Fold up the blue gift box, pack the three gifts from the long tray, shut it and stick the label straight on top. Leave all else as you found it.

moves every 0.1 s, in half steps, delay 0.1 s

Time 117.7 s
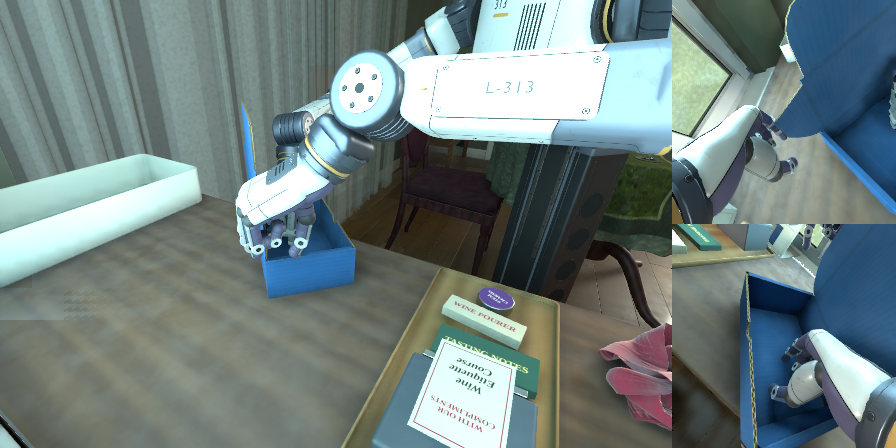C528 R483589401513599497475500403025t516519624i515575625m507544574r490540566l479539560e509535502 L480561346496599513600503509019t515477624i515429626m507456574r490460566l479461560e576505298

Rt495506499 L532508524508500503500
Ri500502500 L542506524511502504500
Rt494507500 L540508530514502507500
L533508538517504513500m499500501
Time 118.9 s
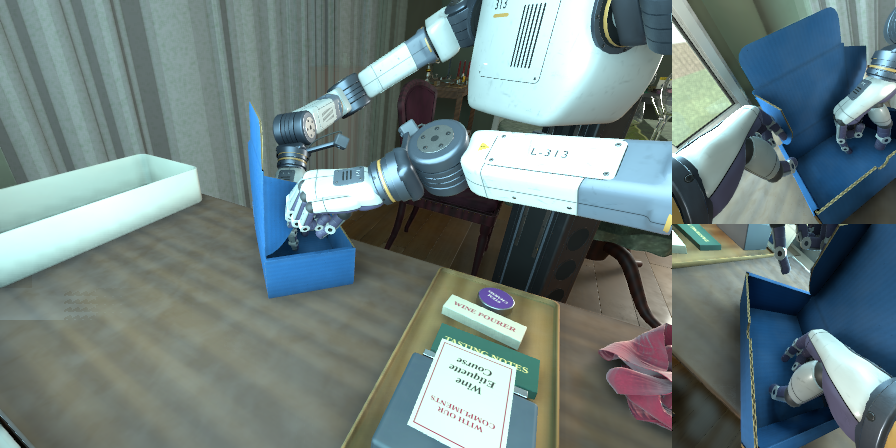C528 R483589401513599497475500403026t515519625i515575626m507544574r490540566l479539560e508535502 L489564367458587525591542507019t515477624i515430625m506457575r490460566l479461560e591523299

L472512524474498531500i500499500
L467510520469496527500i500498501
Rt494509498 L462512516468494522500
L458510510471494515500
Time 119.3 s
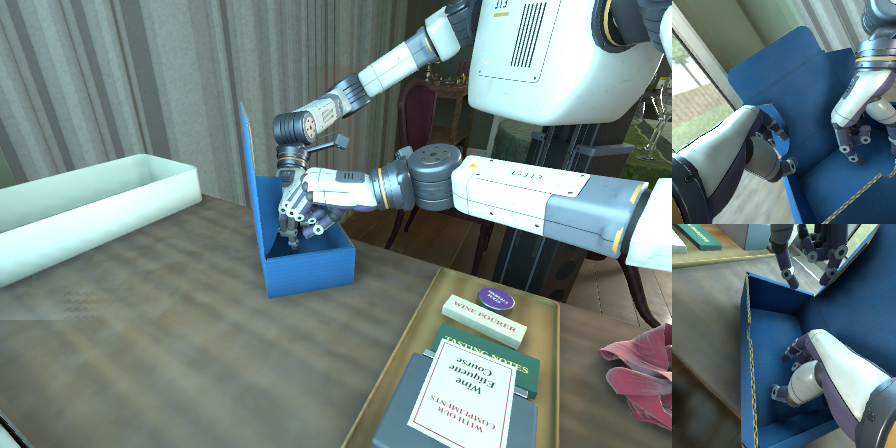C528 R483589400513599497475500403026t515519625i515575626m507544574r490540566l479539560e508535502 L484565371439579508579561499019t515477624i515431625m506457575r490460566l479461560e590534306

L456508503476496508500i500498500
L458504498484496503500
Ri501498499 L466504494491498501500i500497500
L479504494i499496501
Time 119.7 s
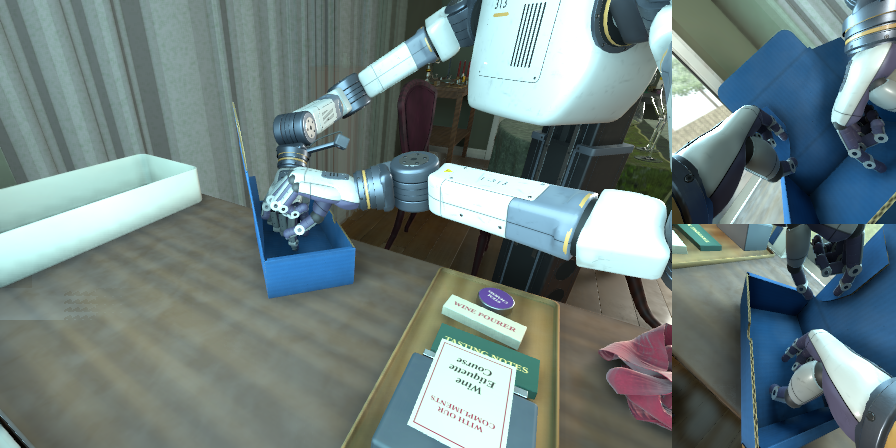C528 R483589401513599496475500403026t515519624i515576626m507544574r490540566l479539560e509535502 L476565371433574492575566490018t515477624i516431625m506457575r490460566l479461560e583538312

L486506497
Rt495509499 Li499495501
Ri500498500 L498504499i499495501
L517500506i499494501e507496492
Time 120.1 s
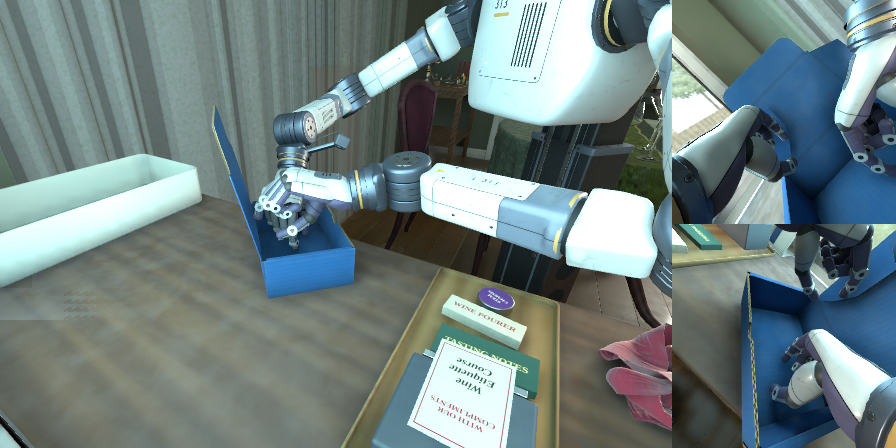C528 R483589401513599497475501403025t515519624i515575625m507544574r490540566l479539560e508535502 L475565371433574492574566489018t515477624i516431625m506457575r490460566l479461560e582538312

Ri500498501 L536496513e514496490
L551492519
Ri500498501 L556490521i499498500m500500499
L554490520501500498500
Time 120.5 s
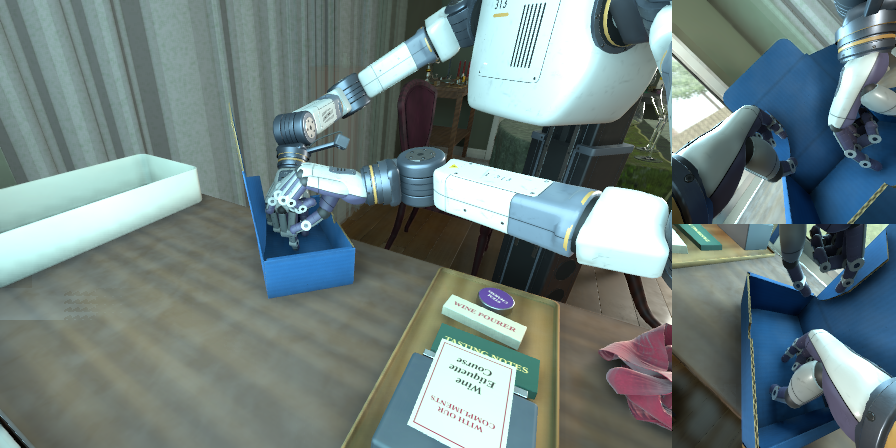C528 R483589400513599497475500403025t515518624i515574625m507544574r490540566l479539560e508535502 L482564374433574492574566490021t515477624i515426626m506456575r490460566l479461560e585538310

Rt496510499 L541494515i499500500
L523500506i500503499
L504502501
Rt496510499
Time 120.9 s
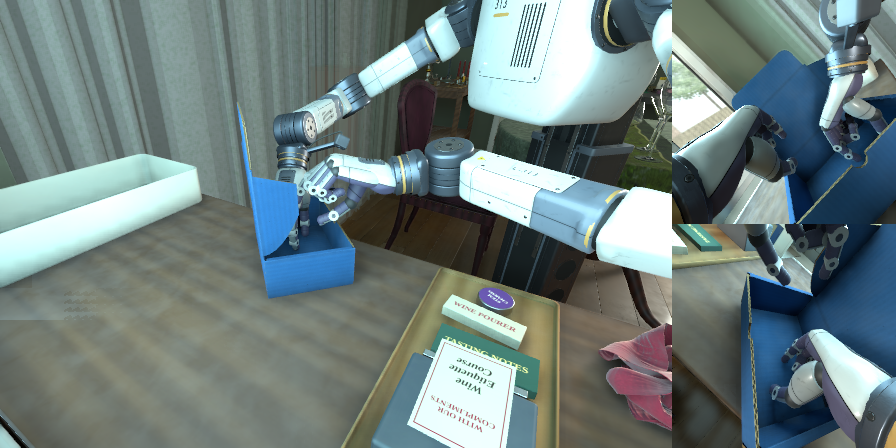C528 R483589400513599496475500403025t514519624i515574626m507544574r490540566l479539560e509535502 L492561377433574492574566490021t515477624i514426626m506457574r490460566l479461560e590539310

L494504500
Rt496511499i500499500
hold
hold
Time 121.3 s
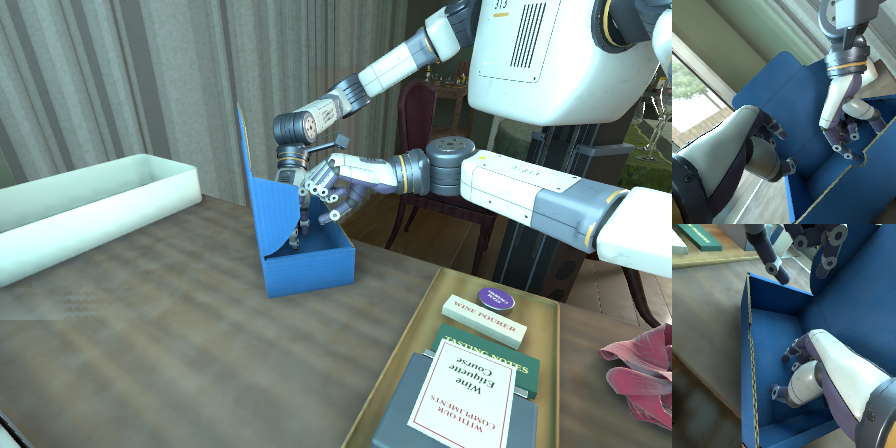C528 R483589400513599497475500403025t515519624i515574626m507544574r490540566l479539560e509535502 L492561377433574492574566490020t515477624i515428625m506457574r490460566l479461560e590539310

L494506498
Ri500499499 L494508498
Rt497511499
hold
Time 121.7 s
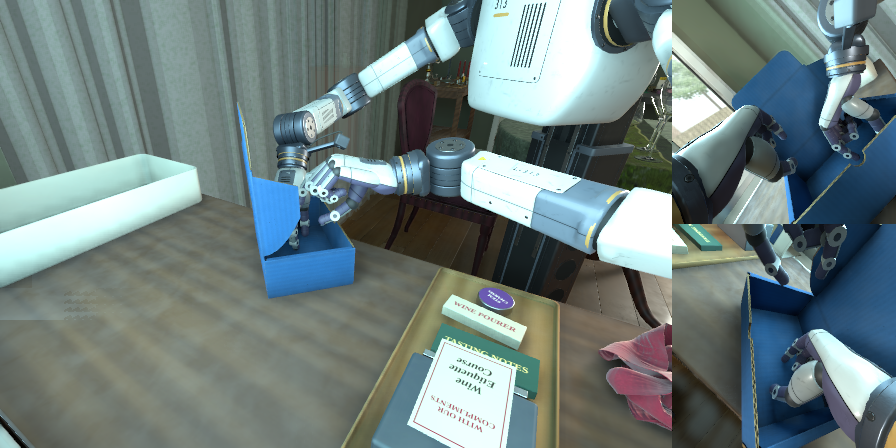C528 R483589401513599497475501403024t515519625i515574625m507544574r490540566l479539560e508535502 L492562377433574492574566490020t515477624i515428625m506457574r490460566l479461560e590539310

hold
R499514504t497508499i500502501
R499490504498500499500
R499458502496506499500 L494502498
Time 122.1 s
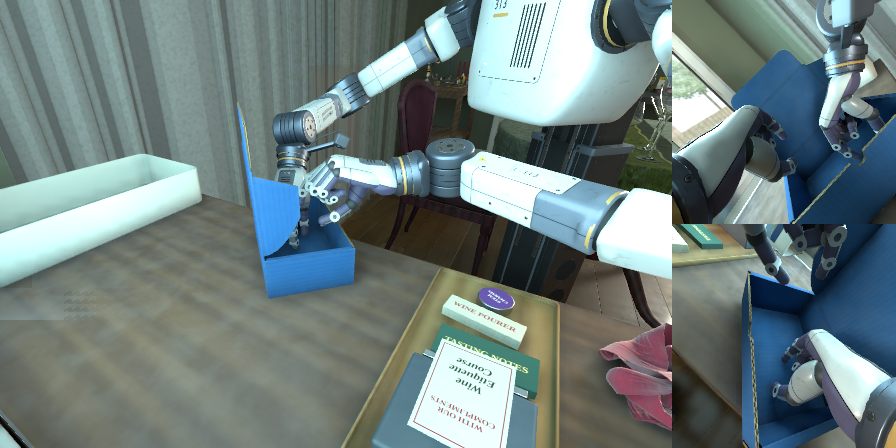C528 R483589401514599498475502403019t513525624i515574625m507544574r490540566l479539560e508534502 L491562377433574492575566490020t515477624i515428625m506457574r490460566l479461560e590539310

R500428500496514501500t502498500i500498500 L498496499501502498500t500504500i500498500
R501416504497524501500t503495501e490470522 L502486505501510492500
R497420509499534502500i500497500 L498480510502520484500
R490434522500538500500 L496492511502528477500i500499500
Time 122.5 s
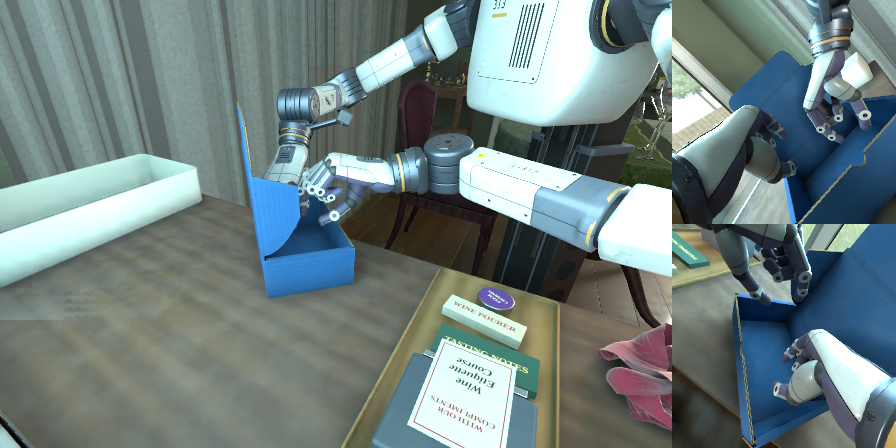C528 R483576402513599495464500407019t514524624i515573626m507544574r490540566l479539560e507531505 L491561378436577495577563487024t515480624i515426625m506457574r490460566l479461560e589538309

R482450538500538500500 L496510511501530475500
R475462557499538502500 L498524512501530475500e477450477
R473472567499538502500 L497530514503530475500e473450481
R469480574500538500500 L495538513503530475500
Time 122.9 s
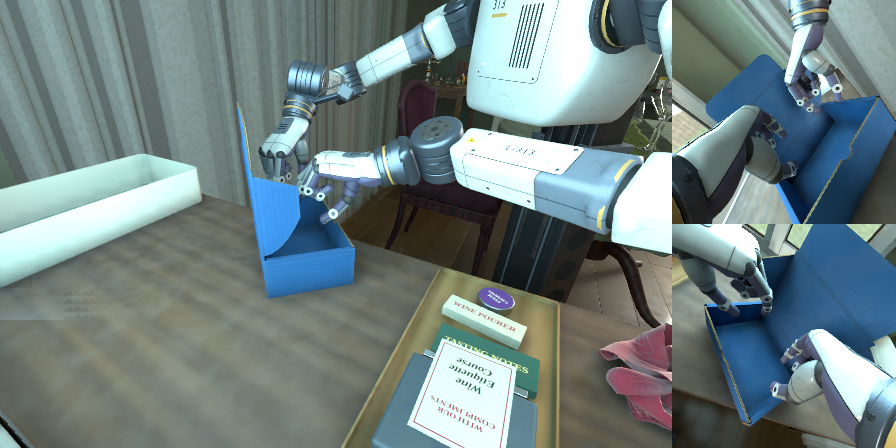C528 R479566410510599491440499420020t515523625i515572626m507544574r490540566l479539560e508527512 L491563381450586508582550471025t515481624i515426625m506457574r490460566l479461560e585528303

R466482575498538499500 L496540511503530475500
R467484578499536502500 L498542512503528475500
R468482576499536502500 L497540514503530475500
R473484569500532500500 L496542516501530475500
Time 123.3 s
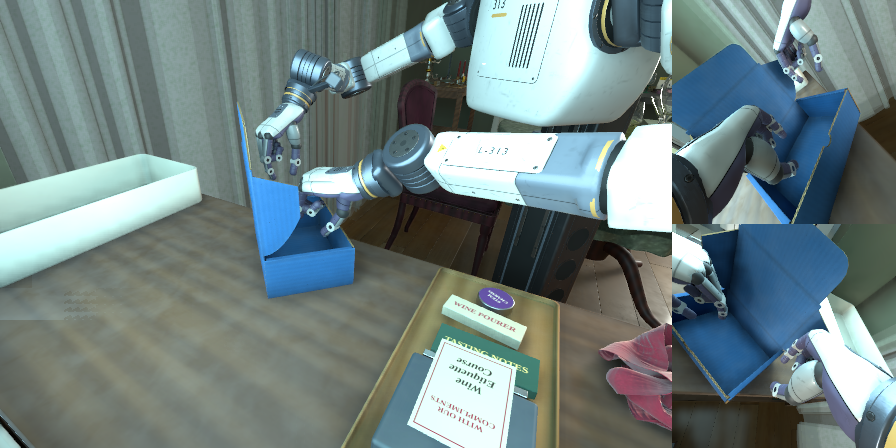C528 R471561427506599488419498441020t515523625i515572626m507544574r490540566l479539560e513524526 L491573384471594519581535453025t515481624i515426625m506457574r490460566l479461560e576516302

R476488555500528500500 L495542513503530475500
R486494533 L497540514503528475500
R493498512500506500500 L497536514502526477500
L496538505500516483500
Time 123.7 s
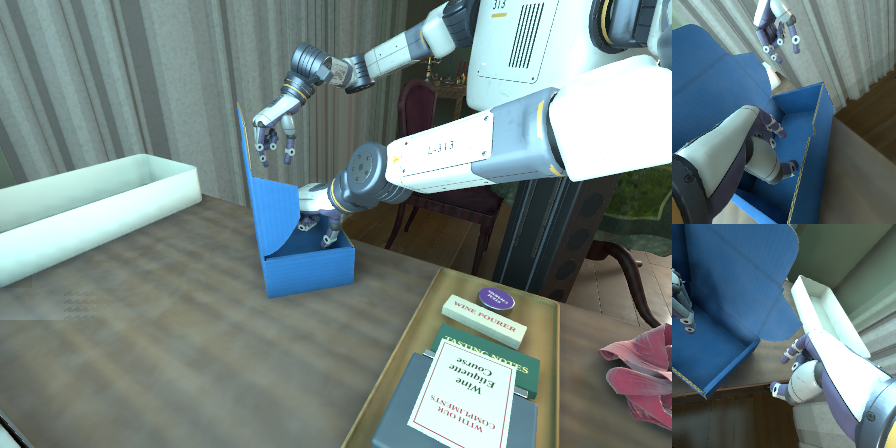C528 R468559434505599487412498452020t515523625i515572626m507544574r490540566l479539560e516522531 L491581388490596524574523437025t515481624i515426625m506457574r490460566l479461560e559498307

L495544496
L501550496
L504552499
L502538501
